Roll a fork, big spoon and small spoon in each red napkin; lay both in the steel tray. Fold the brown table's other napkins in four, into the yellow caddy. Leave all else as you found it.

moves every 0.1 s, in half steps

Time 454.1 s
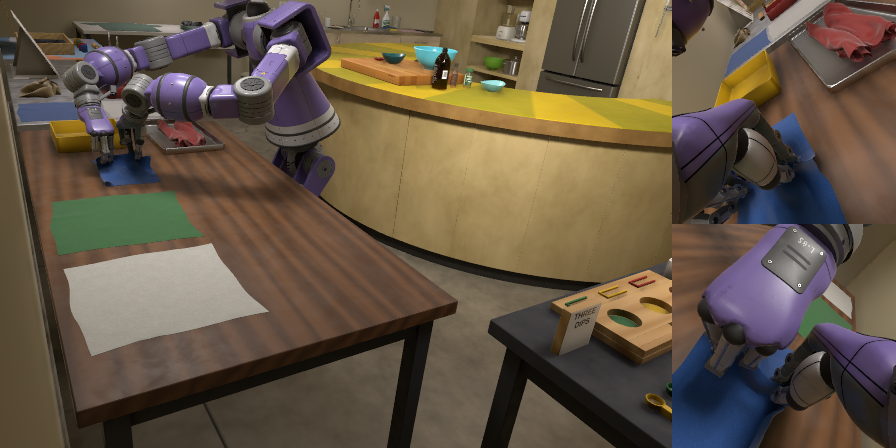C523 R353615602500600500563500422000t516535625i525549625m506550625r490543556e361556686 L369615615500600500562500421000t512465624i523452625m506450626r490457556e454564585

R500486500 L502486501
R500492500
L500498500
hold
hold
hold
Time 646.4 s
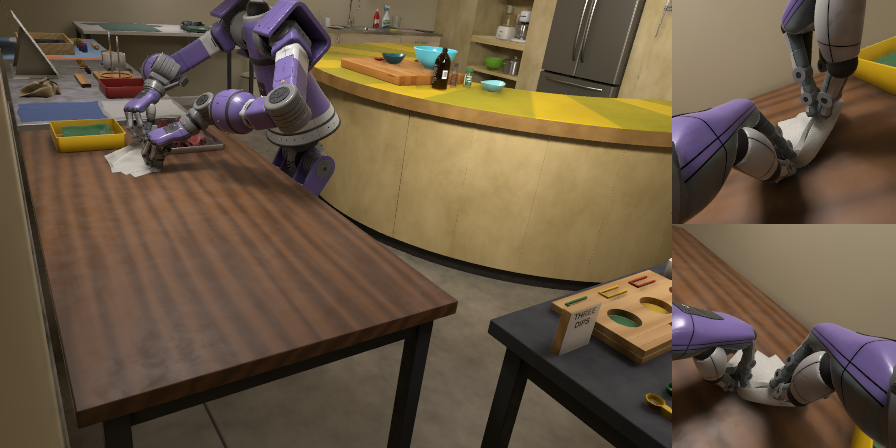C523 R368608632508598481444488418000t515540625i524547625m506553625r490542558e353580731 L379622620468594510578520560000t516461625i524447626m507444624r490459563e475568587

Lr500500497
Lr500500497
Lr500500497
hold
L501498498500502500500r500499498
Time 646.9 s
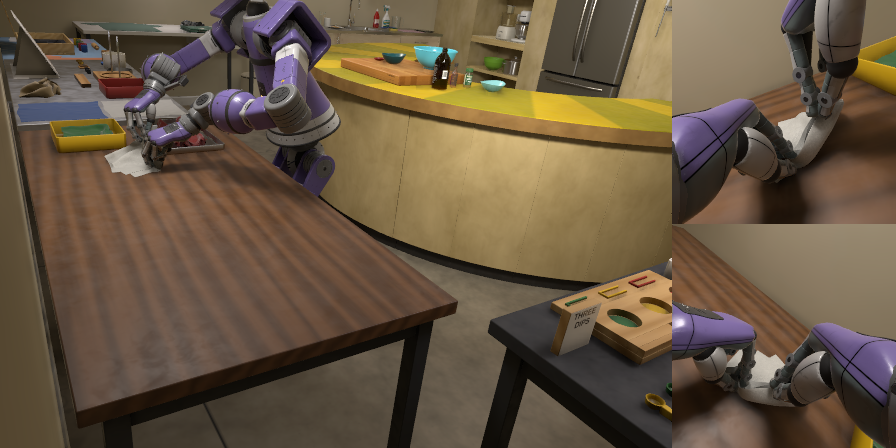C523 R368608632508598481444488418000t515540625i524547625m506553625r490542558e353580731 L379622620468594510578520560000t516461625i524447626m507444624r490459558e475568587

R497500501 L502490496499504497500r500499498
L501482494499504497500
L500476491499504497500r500499499e501474489
R498498499 L500474491499506497500
L503472490498506495500r499499499
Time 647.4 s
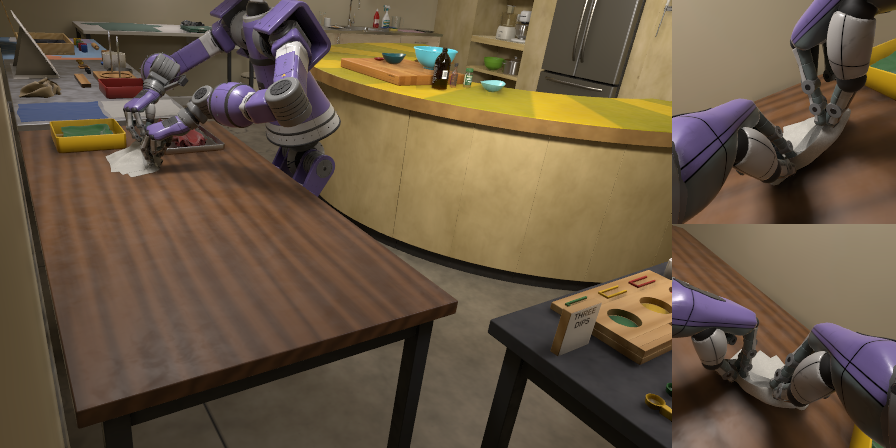C523 R368608632508598481444488418000t515540625i524547625m506553625r490542558e353579731 L380617619471595510580519556000t515461625i524447626m507445624r490458556e475563585

R498498499 L503472490497506494500
R498496499 L503472490497508494500
R498494499 L503474490498508492500
R498494499 L500474491499508493500
R496494498 L498474492498508495500
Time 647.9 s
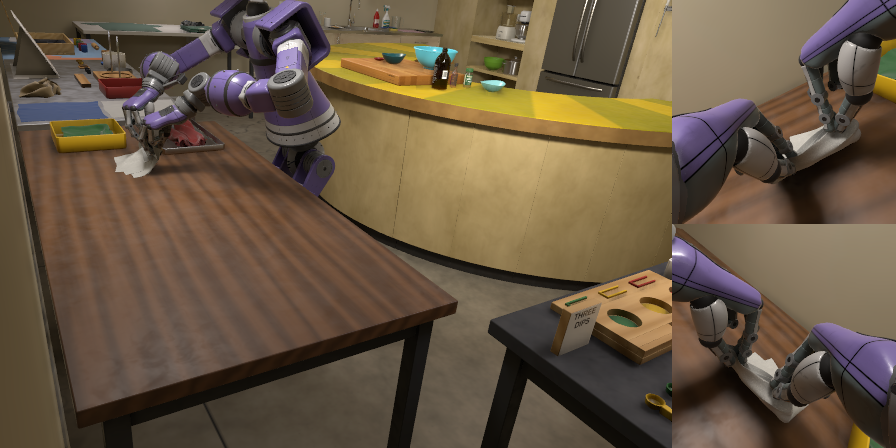C523 R367606632508598481444488418000t515540625i524547625m506553625r490542558e352579731 L381610616478597510585515550000t516460625i525447626m507445624r489457555e476557583

R496492498 L498474492498508495500
R496494498e495492497 L498480495498506495500
R498496499e496492500 L499486497500504496500
Re497496501
hold
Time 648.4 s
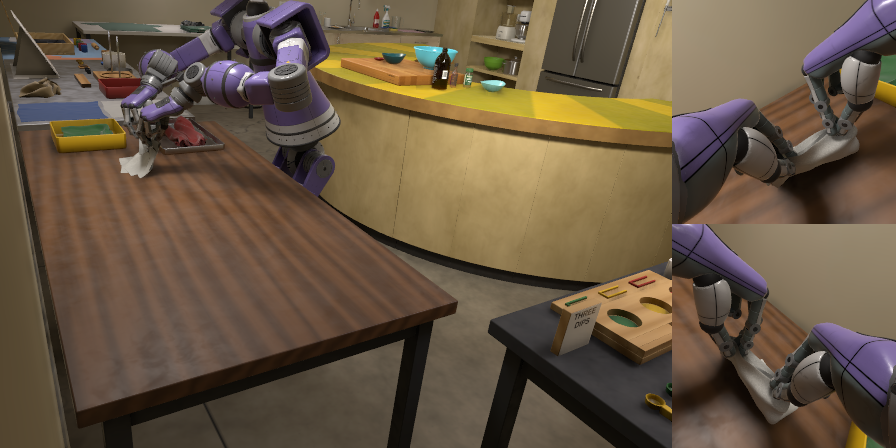C523 R367605631508598481444488418000t515540625i524547625m506553625r490542558e351577730 L380605615482598510588511546000t515460625i525447626m507445624r489457555e476554582

L501500498
hold
L500500500
hold
hold
R496492495 L496492498
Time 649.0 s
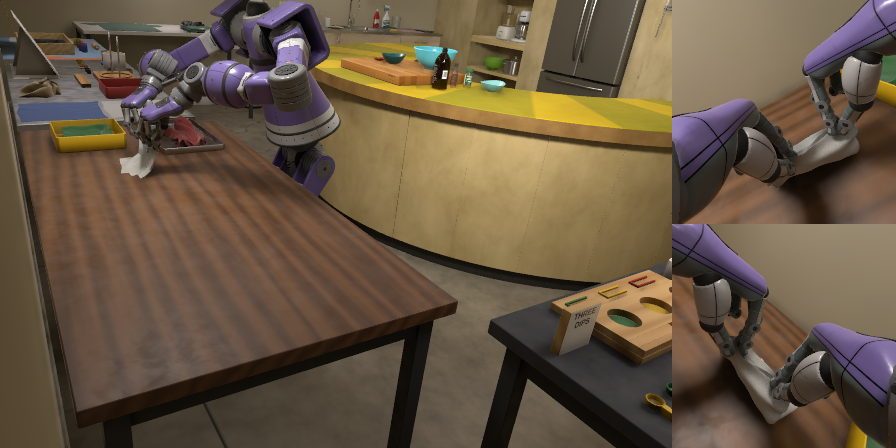C523 R367605631508598481444488418000t515540625i524547625m506553625r490542558e351577730 L380605615482598510588511546000t515460625i525447626m507445624r489457555e476554582

R490482493501502498500 L491480495
R487472491 L487472491501500498500
R484466491502500496500 L485468490502500496500
R482464491 L485464490502500496500
R483466489504500497500 L483464489504500497500
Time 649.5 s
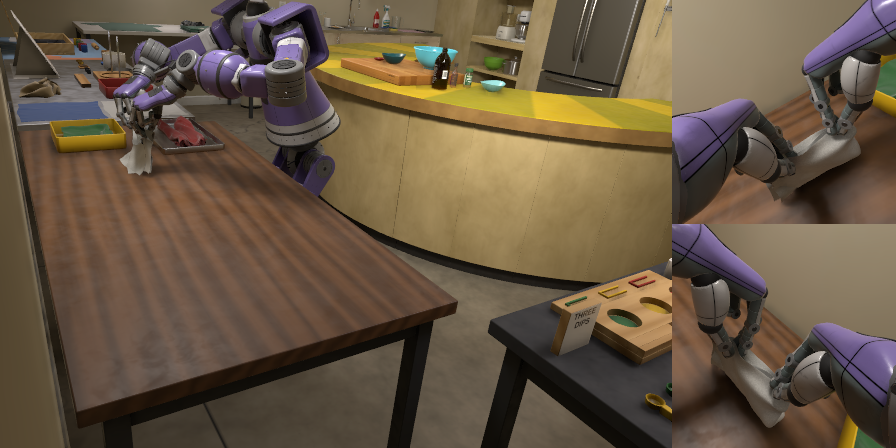C523 R363597629510598482443491418000t515540625i524547625m506553625r490542558e350573727 L377597612484598512588509546000t515460625i525447626m507445624r489457555e473552581

R482466488504500497500 L482466491504502497500
R481464490502500496500 L481466490502502496500
R480466491502502496500 L481466490503502495500
R480464491505502496500 L480464491505502496500e479480498
R480468491505502496500 L478466490504500497500e479480498
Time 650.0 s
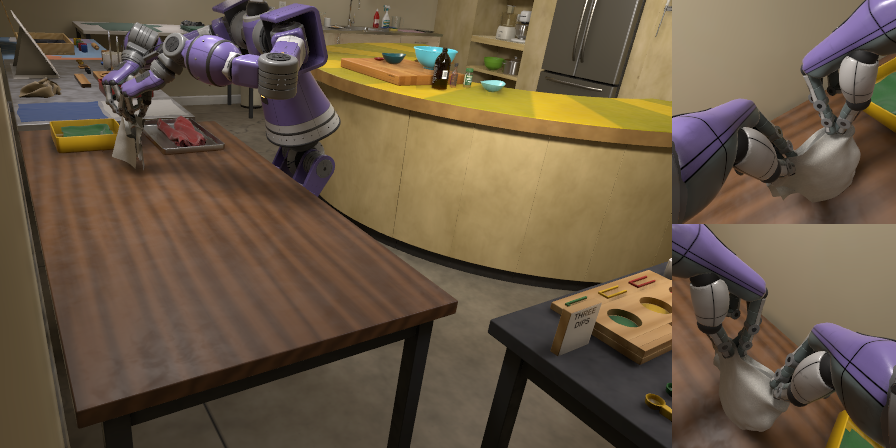C523 R358587626513598485442496419000t515540625i524547625m506553625r490542558e348567723 L372587610488598515589504545000t515460625i525447626m507445624r489457555e468548581

R480468491502502496500 L478468490504500497500
R483476493502502496500 L483476493502502496500
R488484496 L489484494501502498500
R494492499 L495492497
R500496500
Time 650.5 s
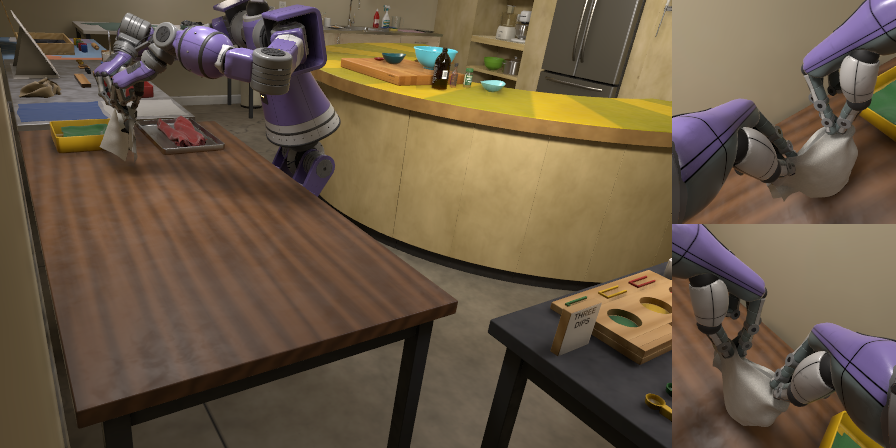C523 R355583625515598486441498419000t515540625i524547625m506553625r490542558e347563721 L368583609490598517590502544000t515460625i525447626m507445624r489457555e464545580

hold
hold
hold
hold
hold
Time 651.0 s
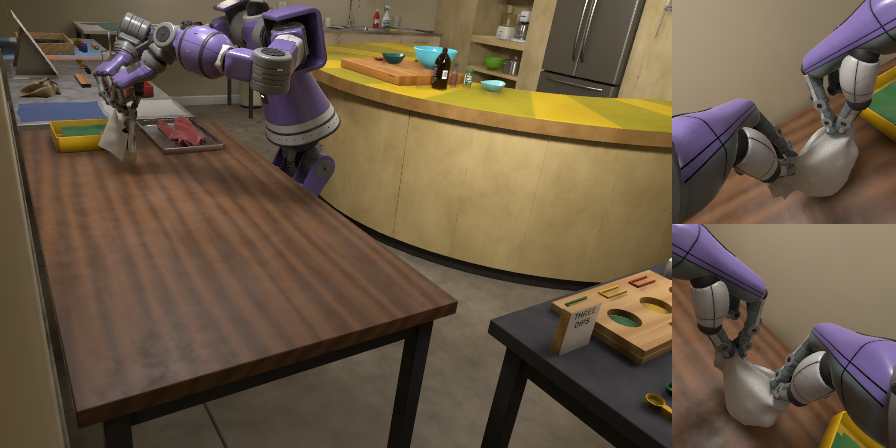C523 R355582625515598486441498419000t515540625i524547625m506553625r490542558e347563720 L368583609489598517590502544000t515460625i525447626m507445624r489457555e464546580

hold
hold
hold
hold
hold
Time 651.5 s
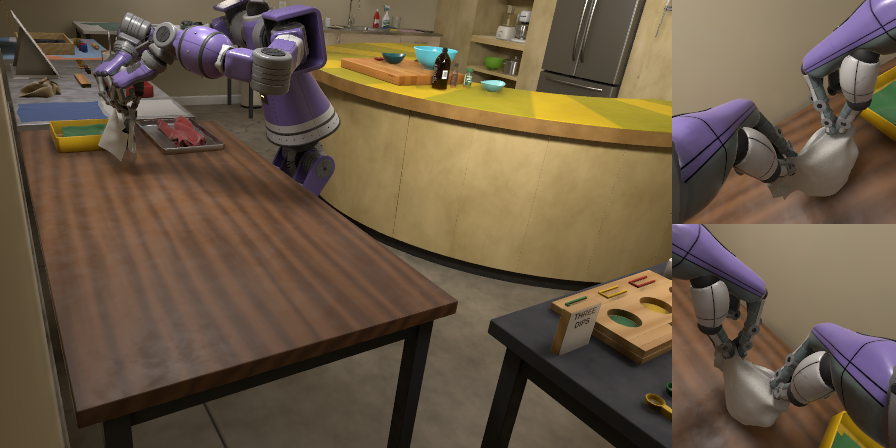C523 R355582625515598486441498419000t515540625i524547625m506553625r490542558e347563720 L368583609489598517590502544000t515460625i525447626m507445624r489457555e464546580

hold
hold
hold
hold
hold
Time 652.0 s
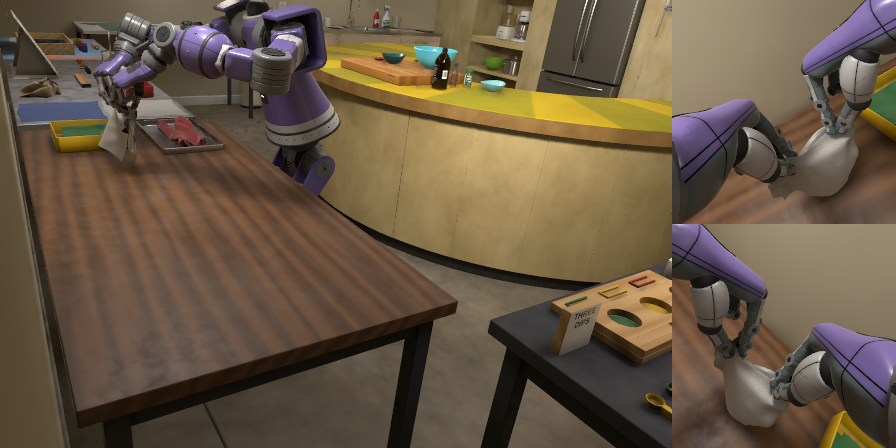C523 R355582625515598486441498419000t515540625i524547625m506553625r490542558e347563720 L368583609489598517590502544000t515460625i525447626m507445624r489457555e464546580

hold
hold
hold
hold
hold
hold
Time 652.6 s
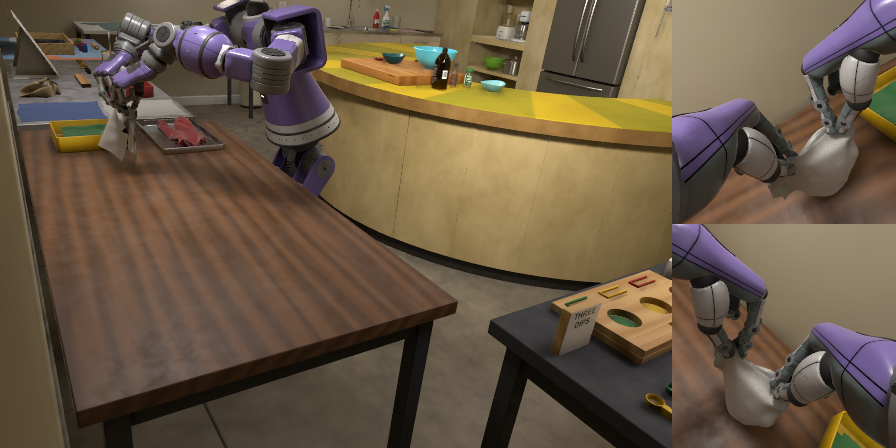C523 R355582625515598486441498419000t515540625i524547625m506553625r490542558e347563720 L368583609489598517590502544000t515460625i525447626m507445624r489457555e464546580

hold
R488492509 L489490508
R476482519502504501500 L475480516501504498500
R464474528500506500500e487478525 L462474525501506498500
R457470534500506500500 L452472531500506500500
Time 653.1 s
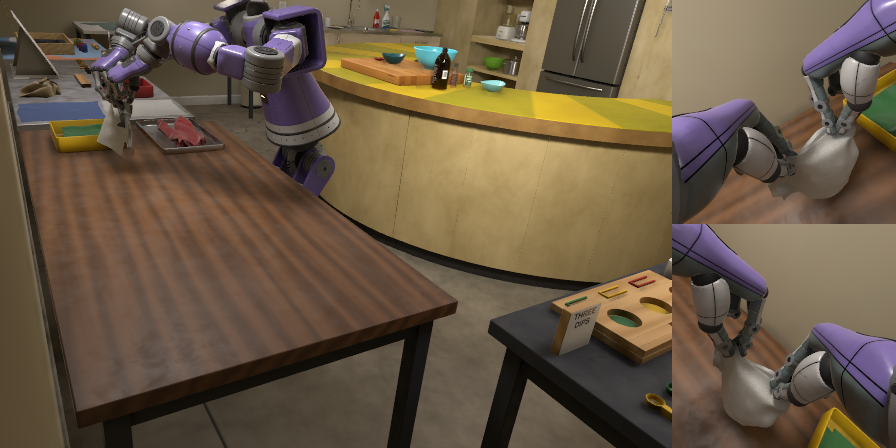C523 R350579628514598486439498421000t515540625i524547625m506553625r490542558e345561724 L364579612490598518591501542000t515460625i525447626m507445624r489457555e458545581

R452474538500508500500 L448474533499508502500
R454484539501508498500 L450482534500508500500
R454490539501506498500 L449488536500506500500
R451494540500506500500 L448494538500506500500
R449496541500506500500 L448498538500506500500e444494520
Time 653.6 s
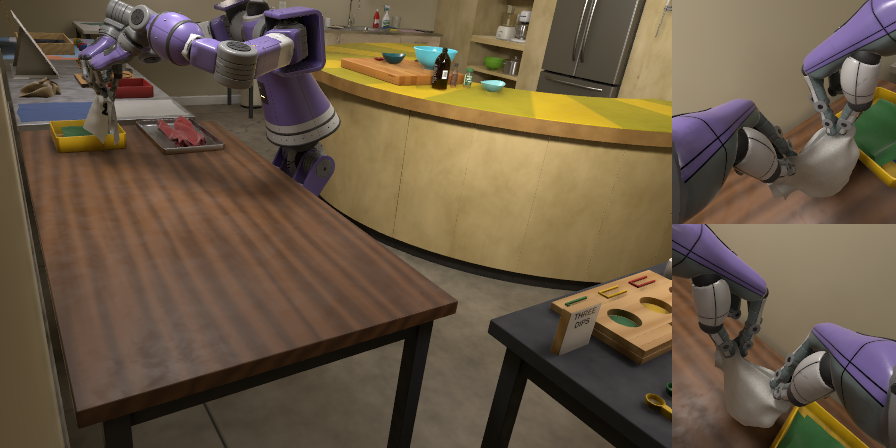C523 R338575638514598485434498424000t515540625i524547625m506553625r490542558e343558734 L350575621492598518593501536000t515460625i525447626m507445624r489457555e441544585

R450496541502508501500 L446496537499506502500
R450498541502508501500 L446496537499506502500
R450498541500506500500 L447498540500508500500
R449500543500506500500 L446498541500508500500
R449498543499506502500 L447498540499506502500
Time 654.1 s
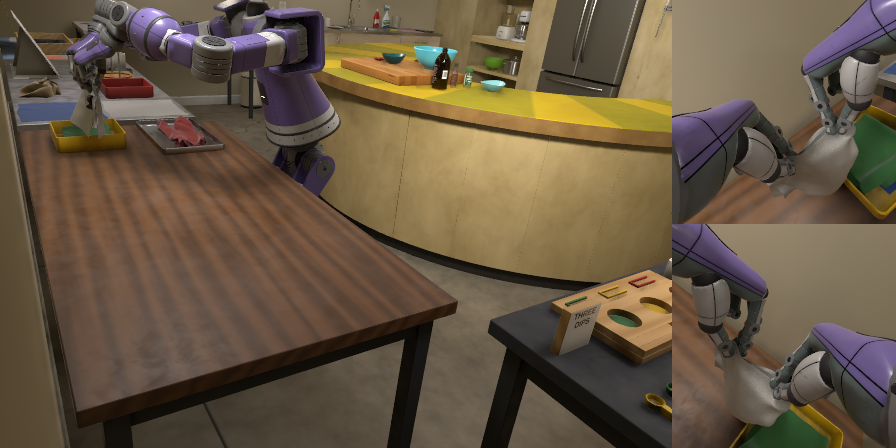C523 R324574650513598485430498429000t515540625i524547625m506553625r490542558e342558743 L335574632493598518595501530000t515460625i525447626m507445624r489457555e426543593

R450498541500508500500e501490537 L448500538499506502500
R452500542500508500500 L447500540500506500500
R453502541500506500500 L448502538502506501500
R452504542500506500500 L447504540501506503500
R452506542500506500500 L448506538499506502500e458494543
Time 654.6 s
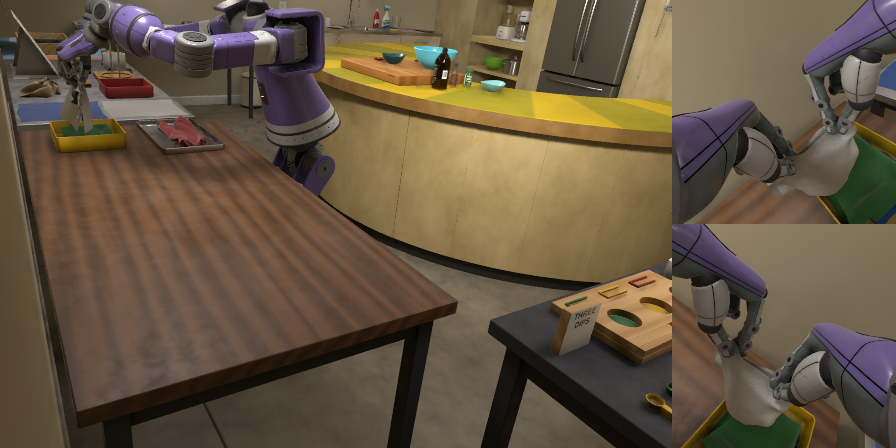C523 R311574661512598484425498433000t515540625i524547625m506553625r490542558e343556752 L320575642494598519597501525000t515460625i525447626m507445624r489457555e413543603

R452510542500506500500 L450510539499506502500e459492546
R453512541500508500500 L450512539500506500500
R456512540 L451514537500506500500
R465512531502504501500 L462510529
R478508520501504503500 L476506519499502502500
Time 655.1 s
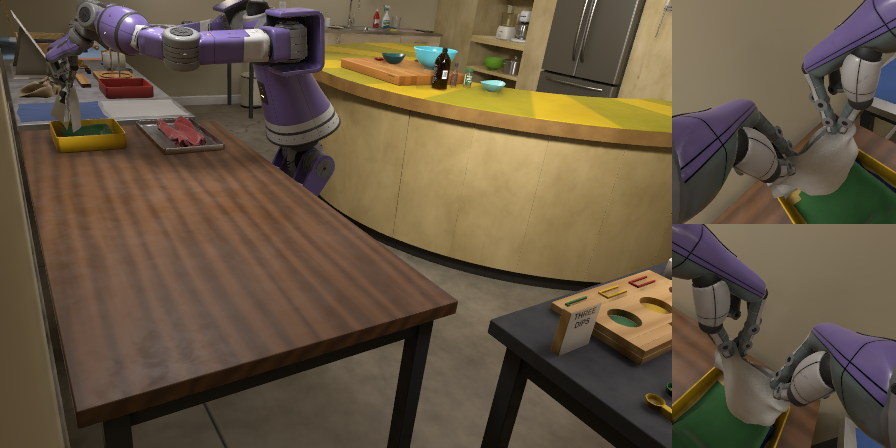C523 R300577671512598483422498437000t515540625i524547625m506553625r490542558e344556758 L308577652496598519598501519000t515460625i525447626m507445624r489457555e402542617

R490502510 L489502508
hold
R500500500 L500500500
hold
hold
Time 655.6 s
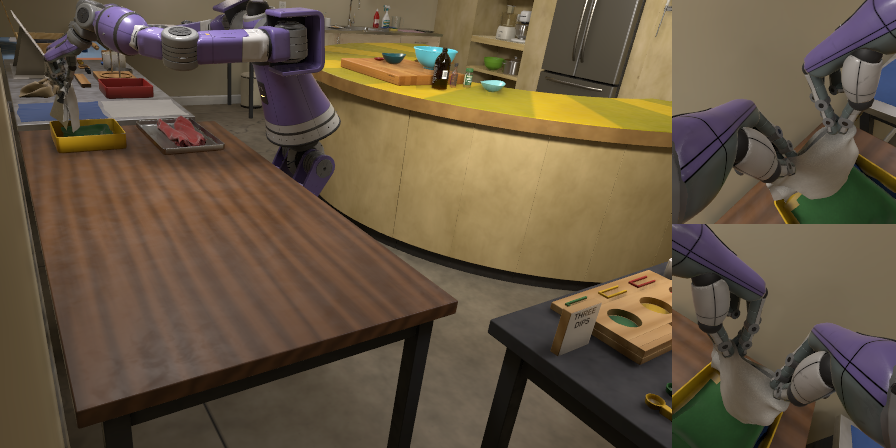C523 R297578673510598483421498438000t515540625i524547625m506553625r490542558e344556759 L306578653495598519598502519000t515460625i525447626m507445624r489457555e401542618

hold
hold
hold
hold
hold
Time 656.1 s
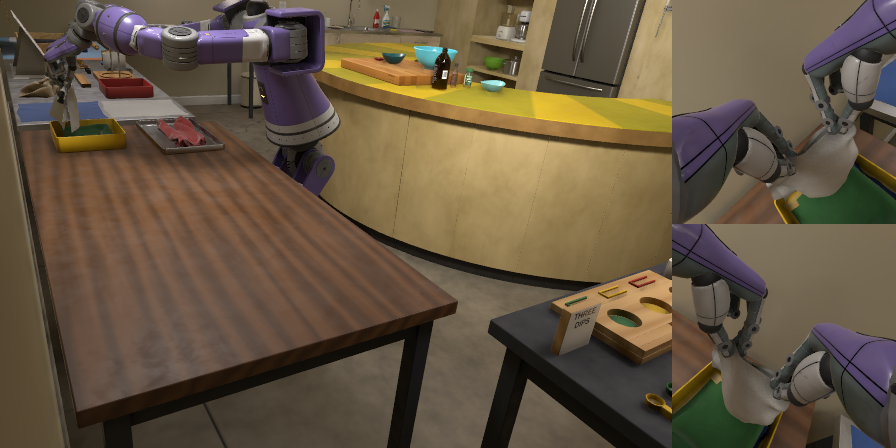C523 R297578673510598483421498438000t515540625i524547625m506553625r490542558e344556759 L306578653495598519598502519000t515460625i525447626m507445624r489457555e401542618

hold
hold
hold
hold
hold
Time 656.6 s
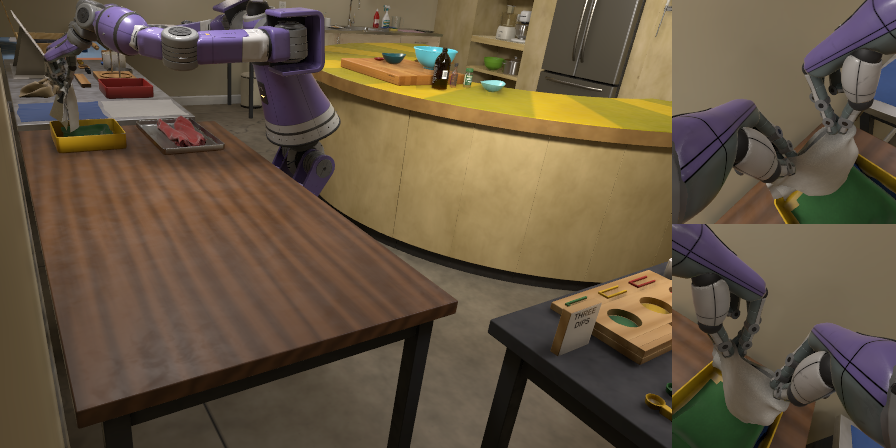C523 R297578673510598483421498438000t515540625i524547625m506553625r490542558e344556759 L306578653495598519598502519000t515460625i525447626m507445624r489457555e401542618

R509498487 L510498485
R522494471 L522494471
R533492456501498498500 L534492457
R538492450 L540492451502498501500
R540494447500498500500 L542494448e540498447
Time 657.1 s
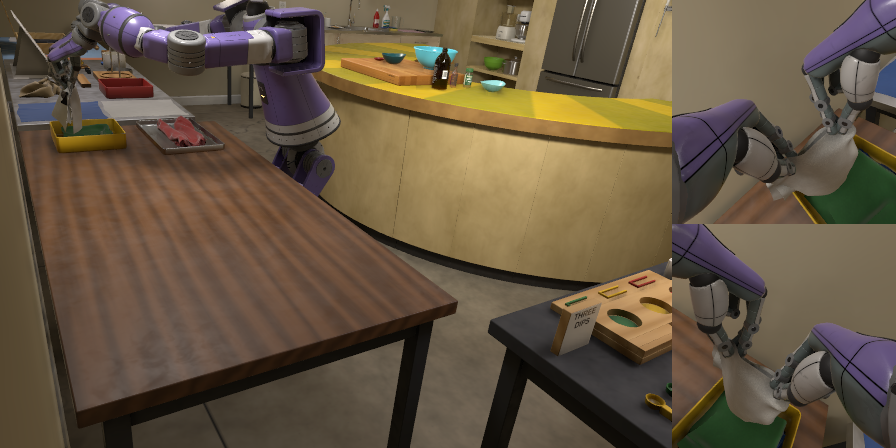C523 R305576663511598484422498437000t515540625i524547625m506553625r490542558e343556753 L314576644494598519598502520000t515460625i525447626m507445624r489457555e407543610

R541494445 L543494446501498498500
R540494447500496500500e495496463 L543494446501498498500
R538496446 L542496448500498500500
R539500444500498500500 L541498445500498500500
R541502445500498500500 L541502445501498498500
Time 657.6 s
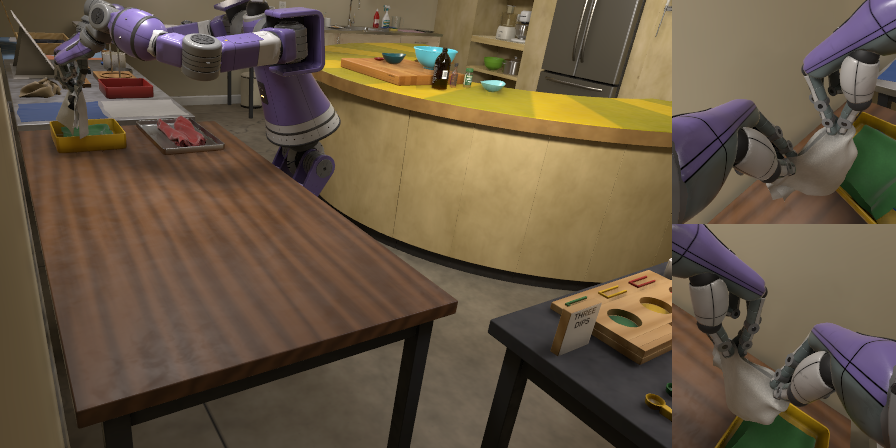C523 R316575648511598484423498436000t515540625i524547625m506553625r490542558e342556742 L325575629493598519598502522000t515460625i525447626m507445624r489457555e420543597

R538500446 L541502445501498498500
R539502444500498500500 L542502443
R539504444500498500500 L541502445500498500500
R539504444500498500500 L540504447
R539506444 L541506445498498499500e548498474
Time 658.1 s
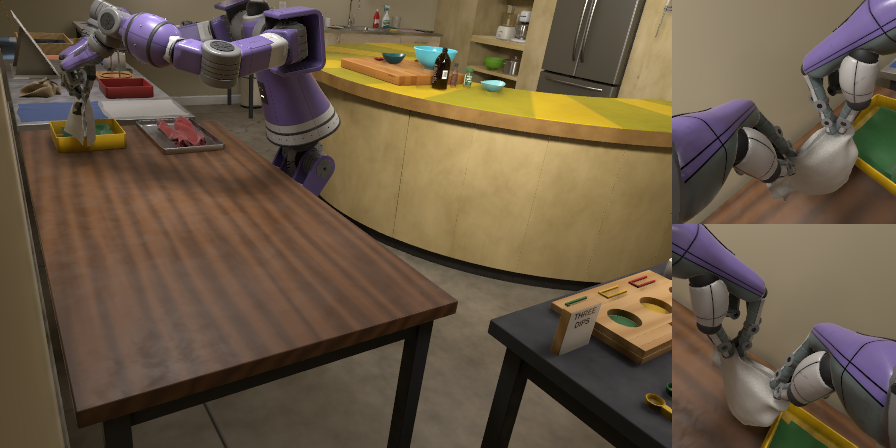C523 R327576633512598484425498434000t515540625i524547625m506553625r490542558e343557728 L337576614493598519597502524000t515460625i525447626m507445624r489457555e433545589

R537506445500498500500e507496454 L539506444e549496476
R537508445 L538506446501498498500
R537508443497498501500 L537506443
R538512441 L538512441500500500500
R538514441499500502500 L538516438
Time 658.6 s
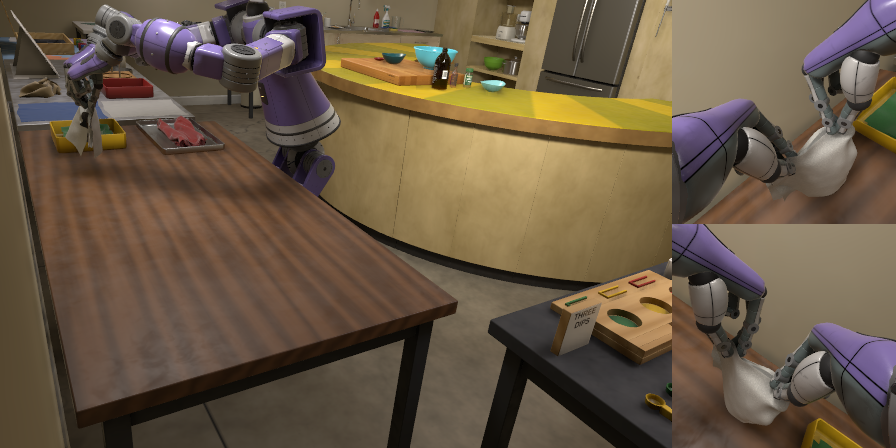C523 R337579617512598484426498433000t515540625i524547625m506553625r490542558e346557715 L347579599493598519597502525000t515460625i525447626m507445624r489457555e446546584

R540518438 L539520437499502502500
R539526439499502502500 L538524438
R534530450t501510497 L532530449
R529534463498502504500t501509497r500500499e518508471 L528536461499500502500
R528544481497500505500 L528544481497502505500e539508496
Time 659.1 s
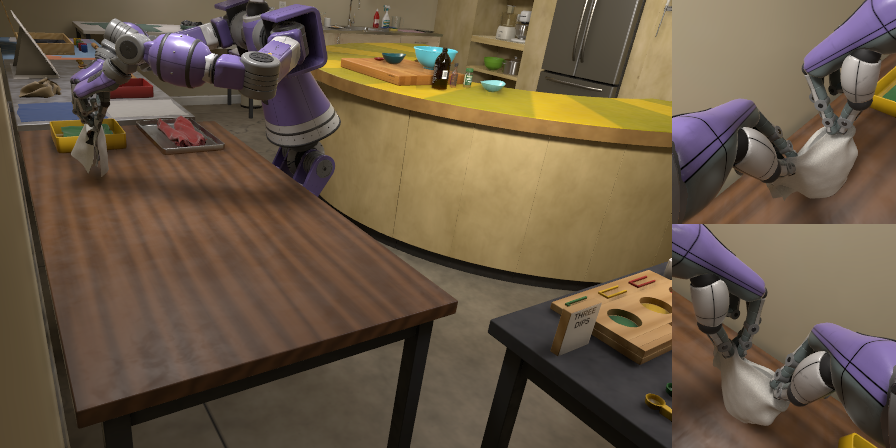C523 R346586604509598483425496434000t515541625i524547625m506553625r490542557e353559702 L356587585492598518597504524000t515460625i525447626m507445624r489457555e457549582

R530554498496500507500 L530552498496502507500
R533556511496500507500 L535554512496500507500
R534554521496498507500 L537554520496498507500
R537552524496498507500 L540552524497498505500
R540550524497498505500 L541552525498498504500
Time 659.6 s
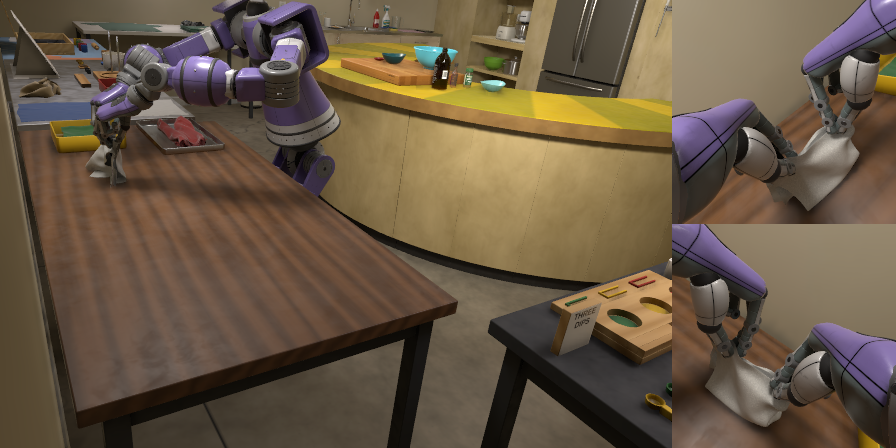C523 R356601608503598479426488434000t515540625i524547625m506553625r490542557e355569707 L366601589486598514597511524000t515460625i525447626m507445624r489457555e470553581

R540552524498496504500 L541552525498496504500
R540550524499496502500 L541550525498496504500
R539548525499496502500e507528522 L543548525499496502500
R539548525499496502500e507526522 L545546526499496502500
R540546524500496500500e510528519 L544544528500496500500
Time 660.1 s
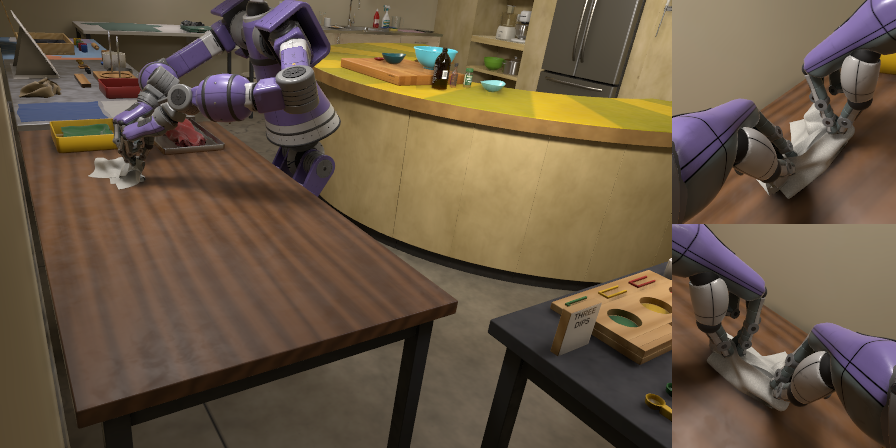C523 R366614614502598478429486431000t515541625i524547625m506553625r490542557e357578713 L377614596483598512595513528000t515460625i525447626m507445624r489457555e480555583

R540542524500496500500e511526517 L542542527500496500500
R533532520 L533532520
R523522512501498498500 L522522514
R511510506 L511510506
L504504502
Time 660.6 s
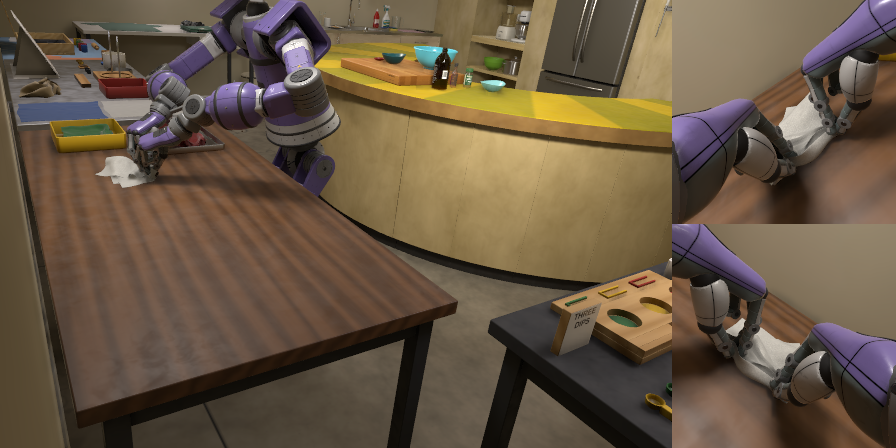C523 R373620618503598478430487430000t515540625i524547625m506553625r490542557e359583716 L384620600482598512595514529000t515460625i525447626m507445624r489457555e486557584

hold
hold
R500502500i499498499r500500501 L500500500500498500500
Rt501502499i501504501m500501499r500499502 L503500499t500494498i499501499m500499500r501501502
R501500503t500490500i501515502m500511500r500499505 L504500500t500508500i500488501m500490501r501501505
R503498504499500502500t501483501i501523502m500515500r500500507 L504500502t500518500i500483500m500484501r500501507
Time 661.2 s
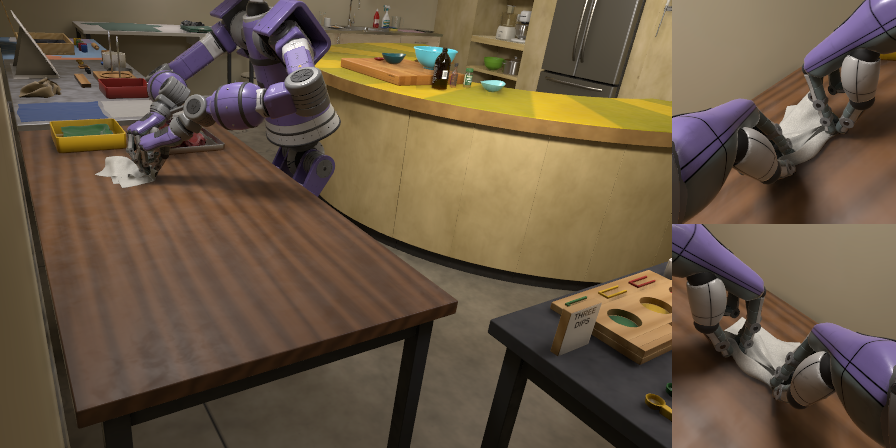C523 R373620619503598478430487430005t515536624i525554626m506559625r490541560e359583716 L384620600482598512594514530008t515463624i524441627m507439625r490458559e486556584

R505498503t500482500i500518499m500516500r500499506 L504498505t500519500i499485500m500486501r500500507
R507498504i499514499m500510500r500499504 L505496503i499490498r500501505
R507494504t500495499r500499502 L507494504r500501504
R507490504 L507492504i500498499r500501502
R507484504 L509486505
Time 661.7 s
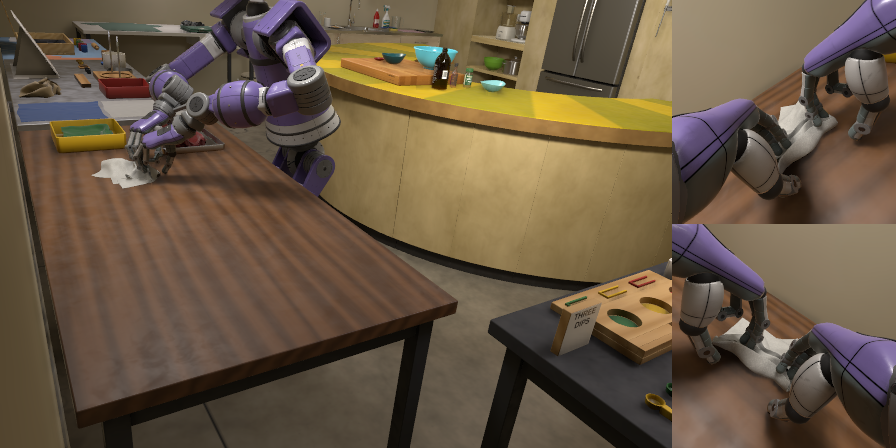C523 R375619620502598478430486430036t515521624i524572625m506572625r490540566e359584717 L386619601482598512594514530036t515479624i524428625m507428626r490460566e488555585

R507480504 L507480504
R505472503501500498500 L504470505501500498500
R501466503504498497500 L502466501502502496500
R494470503504496497500 L502470492502508496500
R484474505504492497500 L504476484500516496500
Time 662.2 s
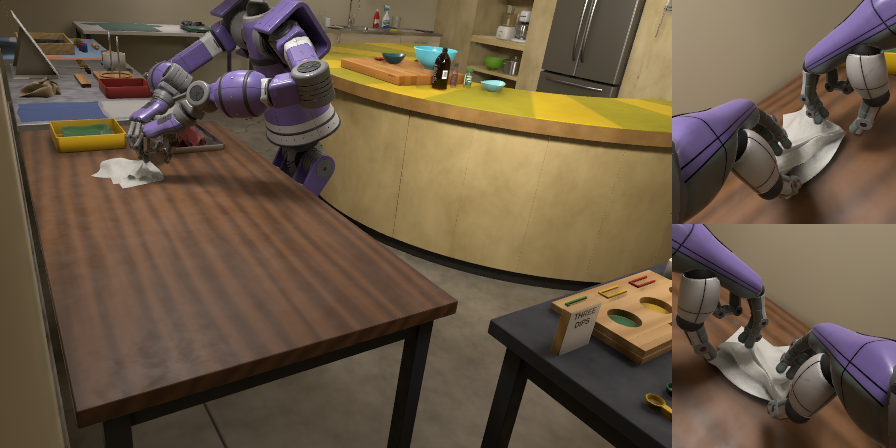C523 R375611621504598480431488428036t515521624i524572625m506572625r490540566e358581716 L387611601485598513596511526036t515479624i524427625m507428626r490460566e490552584

R475474509507488499500e475468512 L503474477497524494500
R469470511507484499500e472462514 L504470472497528494500
R468472508507484499500 L501472473497530494500
R470478504507484499500 L500478475497532494500
R472484496507484499500 L497482476496532495500
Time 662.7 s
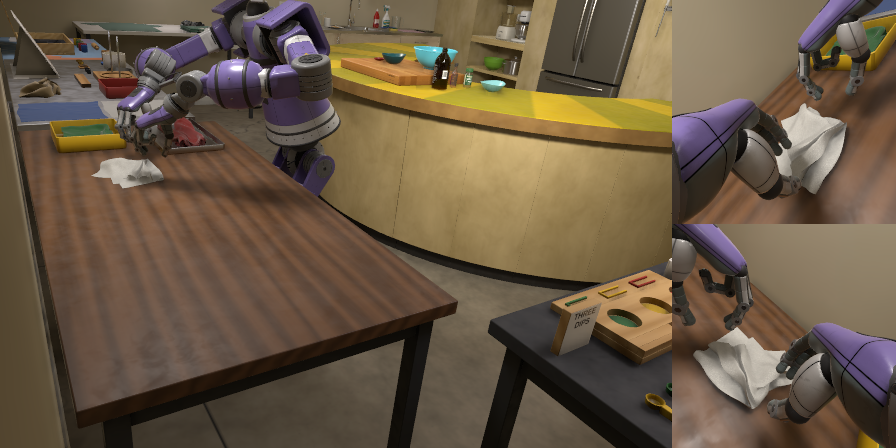C523 R367604623507599487443494418036t515521624i524572625m506572625r490540566e351573719 L388604594494599513600506499036t515479624i524427625m507428626r490460566e489547583

R474490488506484501500 L496490478496532495500
R476494485504482502500 L495496479495530497500
R478496486504480502500 L494496481494530499500
R476496485504480502500 L493496478493532501500
R476496485504482502500 L493498480493532501500e473502495
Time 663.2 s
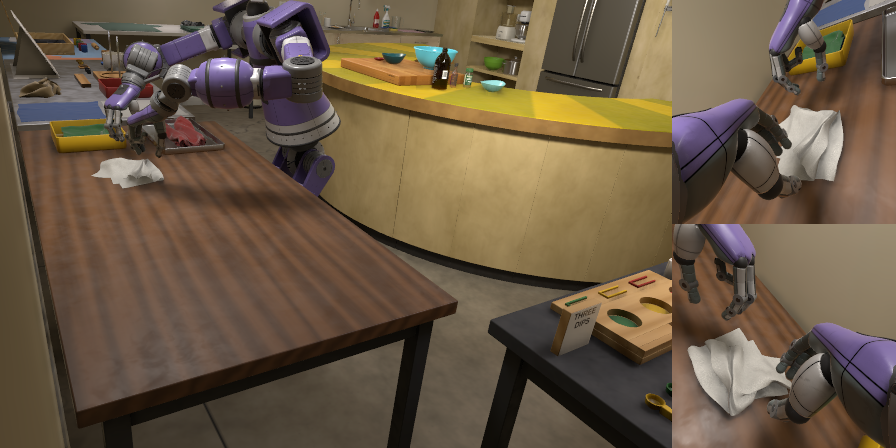C523 R360603619507600493458497409036t515521624i524572625m506572625r490540566e349568718 L387603588498600508595504470036t515479624i524427625m507428626r490460566e483549582

R473498483502482501500 L491498479494532499500
R474498481502480501500 L488496480496532500500
R474498481504480502500 L487498482495530502500
R474498481503480504500 L487500482493530501500
R475498480503482504500 L487500482494530499500
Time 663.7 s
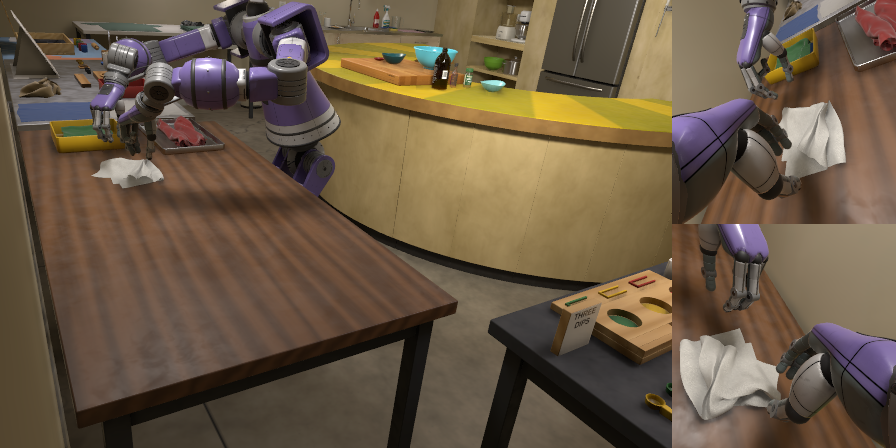C523 R353603614506600497476499403036t515521624i524572625m506572625r490540566e349564714 L384603583500600503582502443036t515479624i524427625m507428626r490460566e474551581

R473498479504482502500 L484500483494530499500
R478500481502486501500 L486500488496522500500
R486502488500492500500 L490500493496514500500
R494500494500496500500 L495500497497508501500
hold
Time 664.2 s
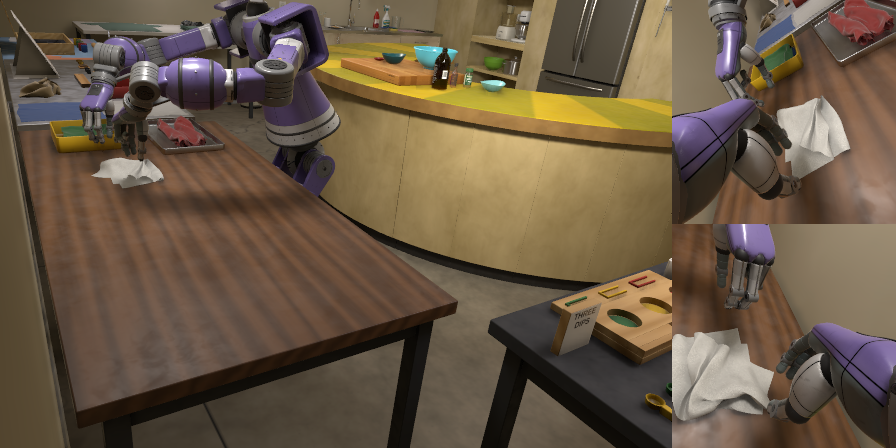C523 R349602611506600499485500401036t515521624i524572625m506572625r490540566e350561709 L381603580500600500572500431036t515479624i524427625m507428626r490460566e466552581

hold
hold
R499508493499498502500t500502500i500499500
R499518486t500506499i500497499m500497499r500500499
R500528479502496501500t500501500i500499500m500499500r500500501
R499532477502494501500t500505500i500498500m500498500r500500499e513502475
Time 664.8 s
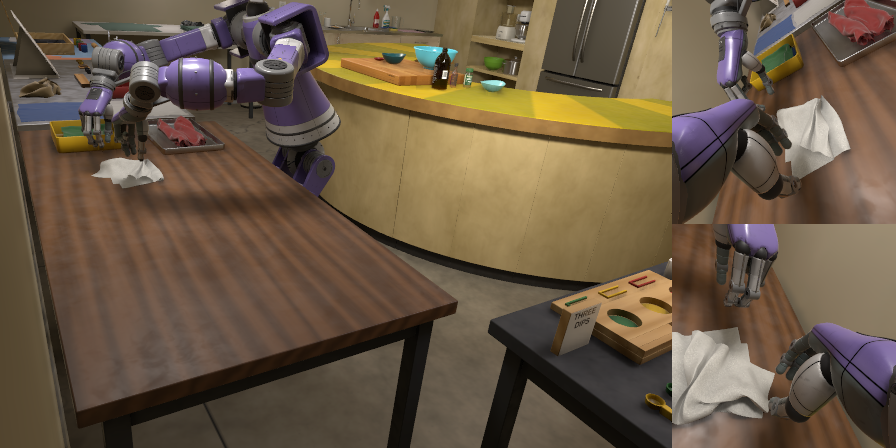C523 R349606608505600500486500401031t515525624i524570625m506571625r490540566e352562707 L381603580500600500572500431036t515479624i524427625m507428626r490460566e466552581

R500534475499494502500t500498501i500500501r500500501e516504475
R499534477499494502500t500502500i500499500r500500499
R501536480t500498500i500501500r500500501
R503538481501496503500
R504538484500496504500t500498500
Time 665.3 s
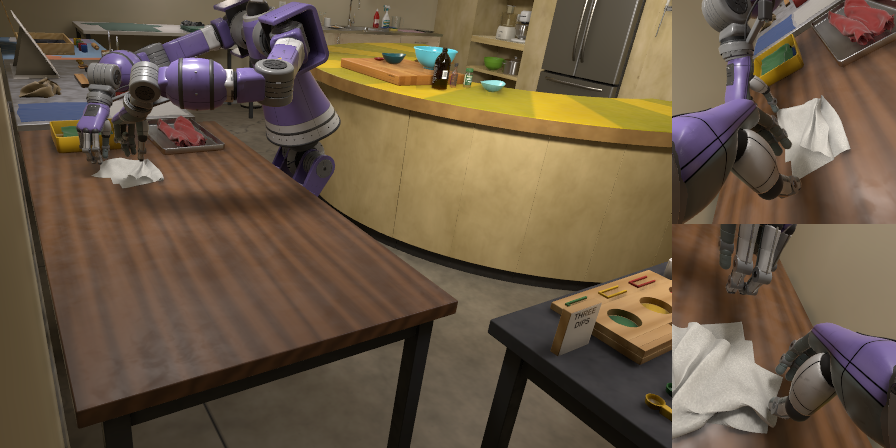C523 R349615602504600500491501400031t515524624i524571625m506570625r490540566e357565700 L381603580500600500573500431036t515479624i524427625m507428626r490460566e466552581

R503538486
R503530490499498502500i500499500
R504520493499498502500
hold
hold
